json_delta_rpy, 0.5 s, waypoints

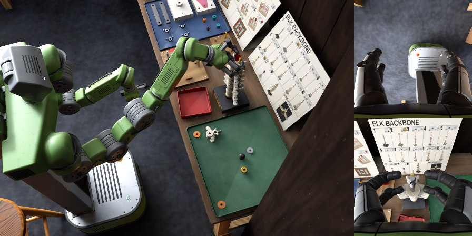R 789 2 1099, 80 -1 -60, -1 -100 0, 41, tips 18 -29 131, 18 29 130, -18 29 130, -18 -29 130. L 342 184 715, 0 0 -100, 0 -100 0, 126, tips 18 74 147, 18 -74 147, -18 -74 147, -18 74 147. Base. Camera 401 -746 2196, 7 47 -88, 96 -28 -7

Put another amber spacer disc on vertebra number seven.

{"right": {"position": {"x": -50.5, "y": -13.6, "z": 2.0}, "rotation": {"roll": -0.1, "pitch": -0.1, "yaw": -0.4}, "grip": 0.28, "thumb": {"thumb_x": 0.0, "thumb_y": 3.6, "thumb_z": -1.1}, "index": {"index_x": 0.0, "index_y": -5.2, "index_z": -1.0}, "middle": {"middle_x": 0.0, "middle_y": -4.6, "middle_z": -1.2}, "ring": {"ring_x": 0.0, "ring_y": 5.1, "ring_z": -1.0}}, "left": {"position": {"x": 0.2, "y": -0.1, "z": -0.1}}, "base": {"forward": 0.0, "left": 0.1, "turn_left": 0.0}}
